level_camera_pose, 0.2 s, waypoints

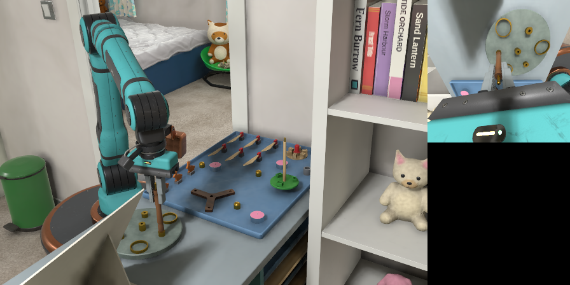R -170 585 968, 0 100 0, -93 0 38, 14. Camera 1494, -2 42 91, 100 6 0
R458646492500600500407500538014

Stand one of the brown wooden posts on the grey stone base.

R458647492500600499446500584000
